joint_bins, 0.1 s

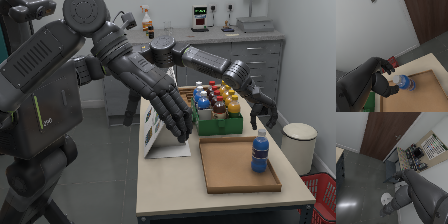R joints 114 39 -72 76 -103 96 -146, 552 -249 459, 0 0 -100, 100 0 0, 96, tips 15 -12 123, 21 106 124, 4 106 125, -13 107 122, -28 104 102. L joints 103 28 -113 53 75 -66 69, 684 325 193, 0 0 -100, -79 -62 0, 40, tips 15 -19 125, 24 -74 126, 7 -74 125, -10 -41 66, -22 -39 59. Torso joints 364. Base. Camera 782 -719 731, -36 83 -43, 92 38 -4

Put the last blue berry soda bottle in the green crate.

128 128 128 128 128 128 128 255 128 128 128 128 128 128 128 128 128 128 128 128 128 128 128 124 129 128 130 125 131 132 85 128 123 128 128 133 128 128 133 128 128 128 128 128 128 128 128 128 128 128
